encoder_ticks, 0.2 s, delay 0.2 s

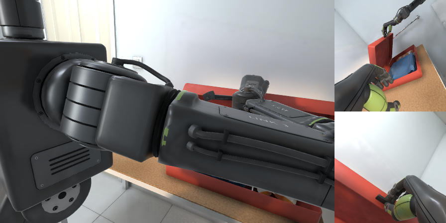R joints 71 68 -78 120 -14 -38 95, 581 -225 343, 79 20 -58, 56 13 82, 2, tips 16 41 123, 21 57 125, 5 58 124, -14 58 122, -27 56 109. L joints 50 92 -73 126 144 -20 -76, 373 223 201, 26 -39 -88, -47 75 -47, 42, tips 15 -18 124, 21 -75 125, 4 -75 125, -13 -76 122, -28 -77 110. Torso joints 465. Base. Camera -93 -436 501, 72 61 -33, 65 -76 4
2858,2824,1157,3411,1888,1621,3133,2,16,41,123,21,57,125,5,58,124,-14,58,122,-27,56,109,2621,3091,1223,3485,3692,1818,1189,42,15,-18,124,21,-75,125,4,-75,125,-13,-76,122,-28,-77,110,465,0,0,2048

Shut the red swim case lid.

2681,2861,1203,3455,1583,1573,3336,0,20,55,118,20,49,122,4,56,124,-13,56,121,-27,55,109,2622,3091,1222,3485,3694,1818,1187,42,15,-19,125,21,-75,125,4,-75,125,-12,-75,122,-28,-77,110,465,0,0,2048
